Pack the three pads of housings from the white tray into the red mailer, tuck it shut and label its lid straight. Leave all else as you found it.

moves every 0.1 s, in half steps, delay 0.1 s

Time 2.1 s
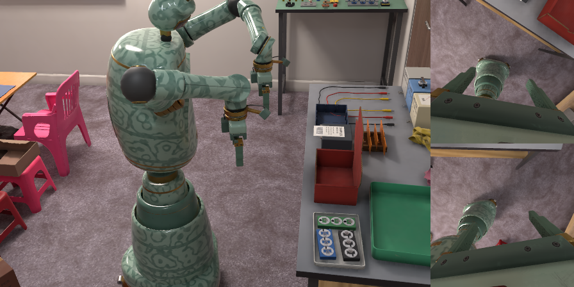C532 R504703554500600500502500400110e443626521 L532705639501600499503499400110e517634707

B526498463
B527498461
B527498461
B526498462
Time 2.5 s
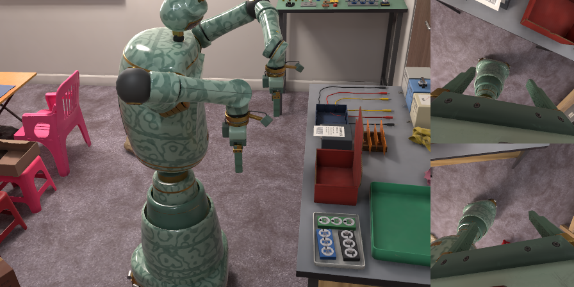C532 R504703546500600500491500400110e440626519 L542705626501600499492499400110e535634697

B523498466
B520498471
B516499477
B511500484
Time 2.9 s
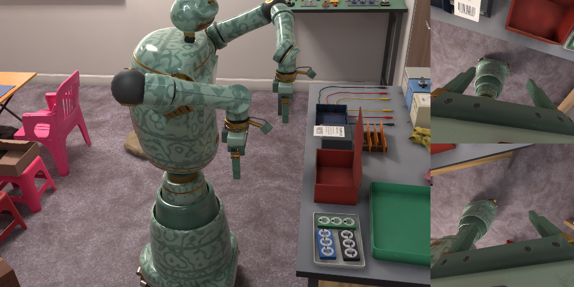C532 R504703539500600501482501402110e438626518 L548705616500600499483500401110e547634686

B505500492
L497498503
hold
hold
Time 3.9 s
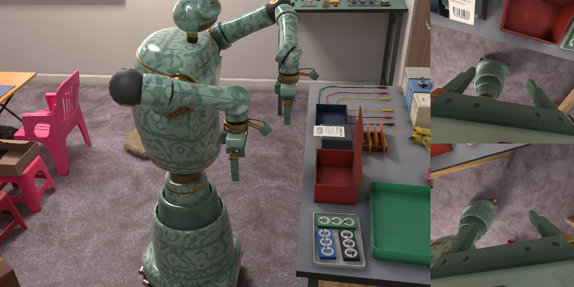C532 R504703538500600501481500402110e437626518 L549705615501600499481499402110e549634685

R511498515512510493500e495508498
R519496525519516488500e492510497
R528494532526520485500e491516493
R538488540534526482500e487526490
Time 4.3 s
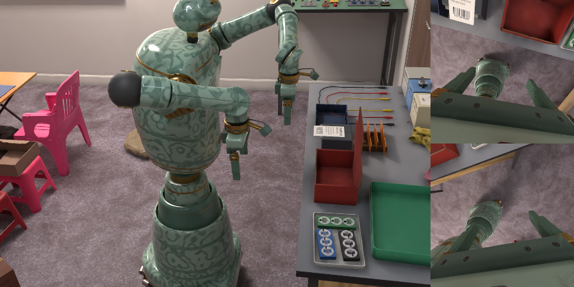C532 R507703542506599510473511404110e436628517 L549705615501600499481499402110e549634685

R550480547543534478500e486530488
R561470548550542475500e484536487
R572454548558548474500e483540485
R579440545565552473500e487546484
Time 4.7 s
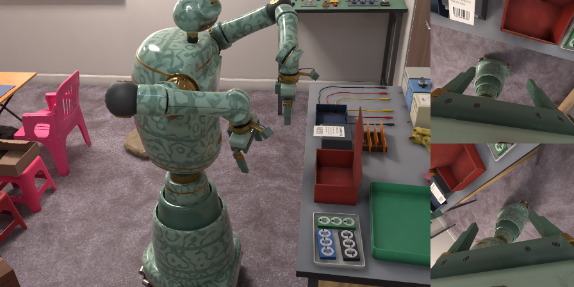C532 R518698551527589537455545423110e433635515 L549705615501600499481499402110e549634685

R588422535574556474500e491550482
R593408520583560476500e492552482
R597396499591564480500
R596390476600566485500
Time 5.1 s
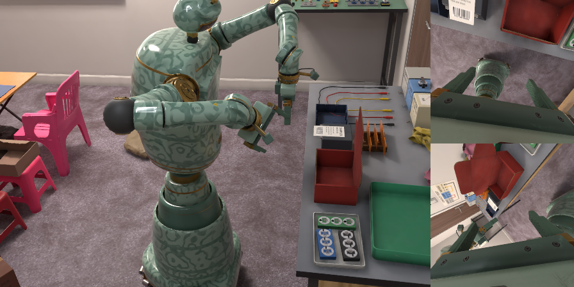C532 R536681558560554559445581481110e432646511 L549705615501600499481499402110e549634685

R592390451605566491500
R587400427611566495500
R581418408613564501500
R575444393615562507500
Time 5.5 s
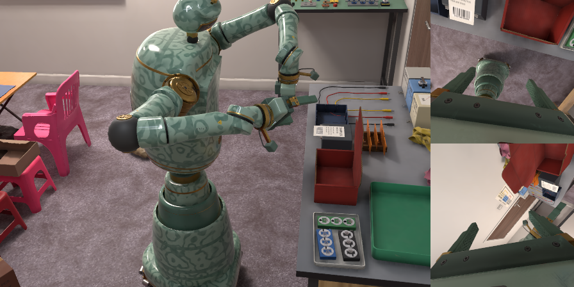C532 R555659546587508548458564565110e436656507 L549705615501600499481499402110e549634685

R569474389616558513500
R560502395613556518500
R554530404609552524500
R543554420603550529500
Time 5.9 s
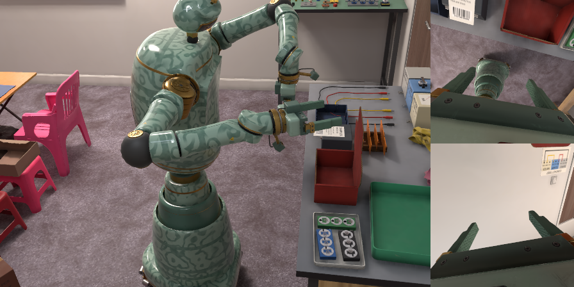C532 R569656524599496509490488599110e444664504 L549705615501600499481499402110e549634685

R534570436595548532500
R524582458588544535500
R512586478579542539500
R500584496569540541500e550506496
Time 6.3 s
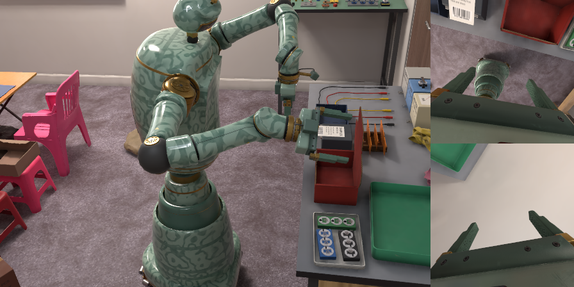C532 R576671512596524484529430566110e455668503 L549705615501600499481499402110e549634685

R490576508558536541500e547492498
R482566514548534538500e541472500 Le500502500
R476558516539530538500e539470501
R475542517532526536500
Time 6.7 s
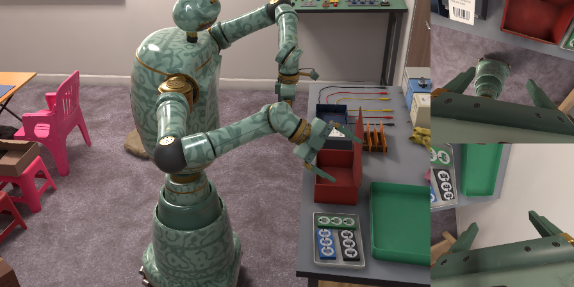C532 R575686514579558478562425524110e463664503 L549705615501600499481499402110e549634685

R472534520525522533500
R471526519519520529500
R474518515514516524500e522480502
R479512513510512520500
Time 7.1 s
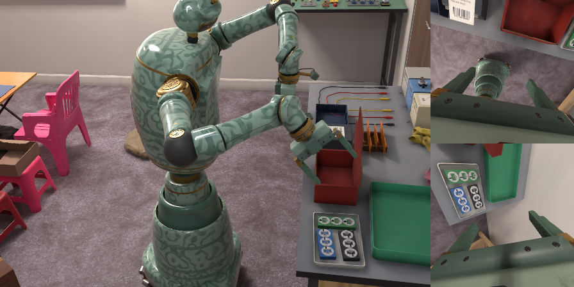C532 R569694518560578480579439501110e469661504 L549705615501600499482499402110e549634685

R482506508506510515500
R487504505505506511500
hold
R498500501
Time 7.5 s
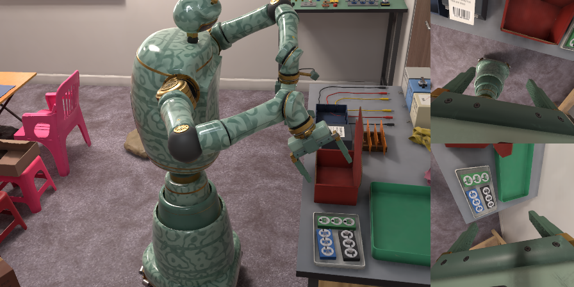C532 R566695520551584480585447494110e471660505 L549705615501600499481499402110e549634685

hold
hold
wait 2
R510530498506500510490 L516498508497512497495
R522562495515498520477 L535496518493522494488
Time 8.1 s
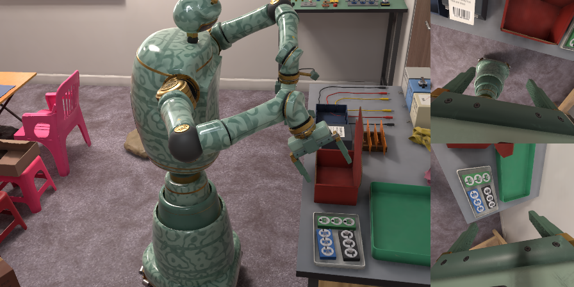C532 R567697519548586482586450493100e472660505 L550705615501600498478499402105e550635686

R533586495520496527500 L551496524489530494500
R534594494521494530487 L556494526488534492493
R532598493522494532500 L555494527488536492500
R531596491522494532487e585518532 L555494527488536492494
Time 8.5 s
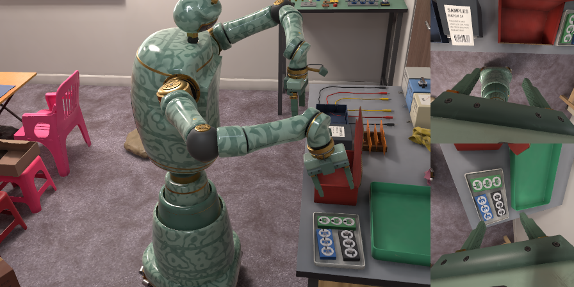C532 R574717518529596497595471490074e486663508 L561704620505599489456493410091e553641697

R531596491522494532500 L556494526487536490500
R531592491521494530490 L556494526487536490493
R527584493520496527500 L555494527488536492500
R522568495515496522500 L555492527488536492493
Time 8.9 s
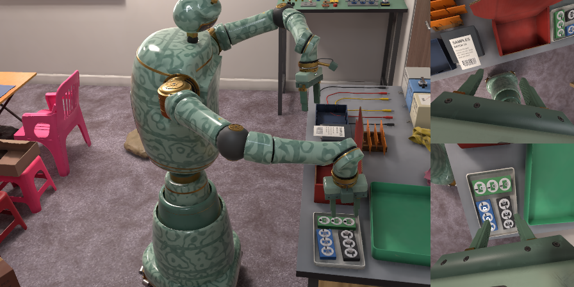C532 R581737517507599513599494492051e505670519 L573703626507597479433489426078e555649708

R511540500509498511500 L555492527487536490500
L552492526487536490494
L552492526487536490500
L552492526487536490493
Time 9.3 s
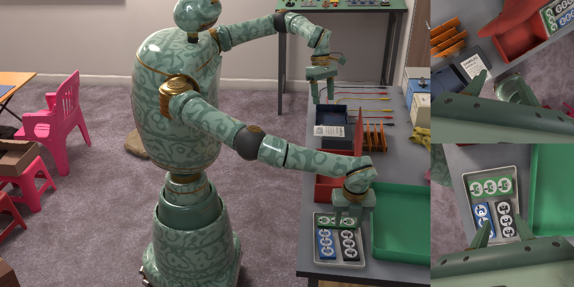C532 R582743517502598517600500492051e512675525 L585701632507595468416488447065e556656716

L554494525487536490500
L555494527487536490493
R500498500 L552492526487536490500
L552492526487536490493
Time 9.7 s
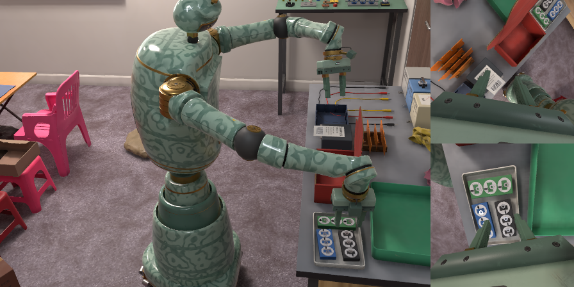C532 R582743517502599517600500492051e512675525 L596700638503591458404491472051e556663719

L552492526487536490500
L552494526487536490494
L553492528489536489500
L550492527489534489495
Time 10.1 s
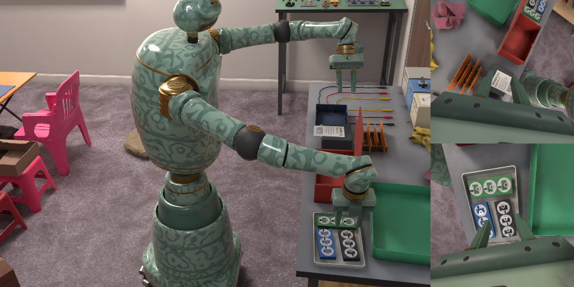C532 R582743517502599517600500492051e512675525 L607698644497587450400496499038e556667717

L545492525490530491500
L536494520491526493500
L520496511496516495500
hold
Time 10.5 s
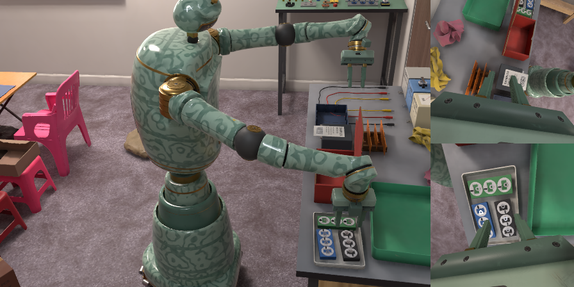C532 R582743517502599517600500492051e512675525 L615698648491584446402500518033e557667710

L500498500
hold
hold
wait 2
R498498501 L498498501
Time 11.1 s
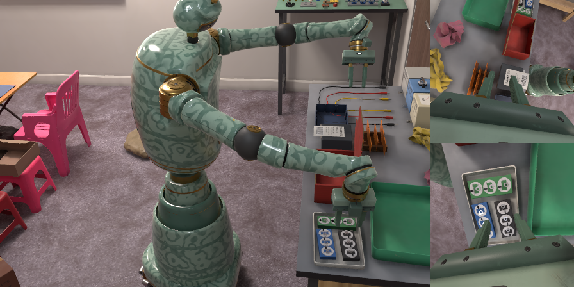C532 R582743517502599517600500492051e512675525 L615698648491584447402501518033e558667709

hold
L498498501
hold
L498498501
hold
R499512503 L498498501
R500536506
R503554507500502500500
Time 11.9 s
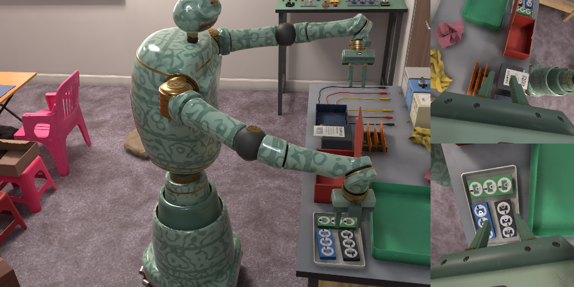C532 R582746517502599517600500492051e512676526 L615697648491584447402501518033e557667710

R503558507
R502550506500502500500
R499540503
R500526500
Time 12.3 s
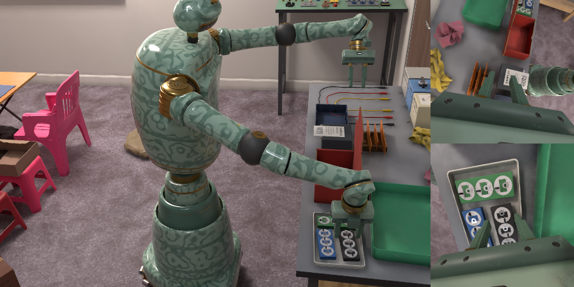C532 R582757518501598517600500491051e515683530 L615697648491584447402501518033e557667710

R500512500
hold
hold
R498498501500500500490
hold
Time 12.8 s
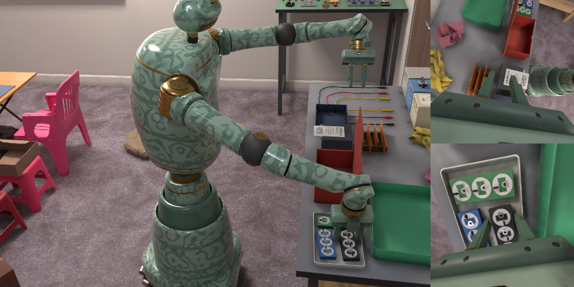C532 R583759518501599517600500491051e516684531 L615697648491584447402501518033e557667710

hold
hold
R500498500500500500494
hold
hold
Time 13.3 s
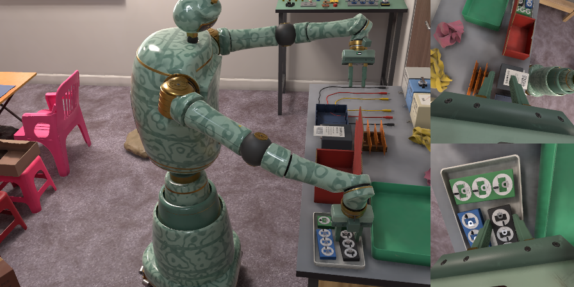C532 R583759518501598517600500491045e516684531 L615697648491584447402501518033e557667710

hold
R496468506500504500500
R493440516500510500500e472452458
R490434532500522500500
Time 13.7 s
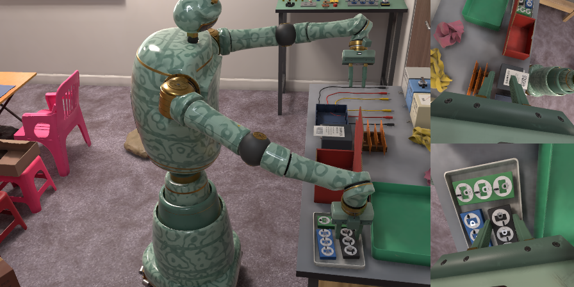C532 R583753519502599517599500488045e513679527 L615697648491584447402501518033e558667710

R485450552503532501500
R482458561503538501500
R483460563503540501500
R483460563503538501500
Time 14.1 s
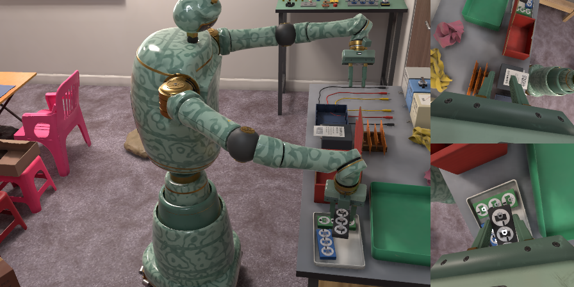C532 R580743531506598517593501463045e505671519 L615697648491584447402501518033e557667710

R485462563503538503500
R492466564503538503500
R497472566503540501500e501468502
R504482568503540501500
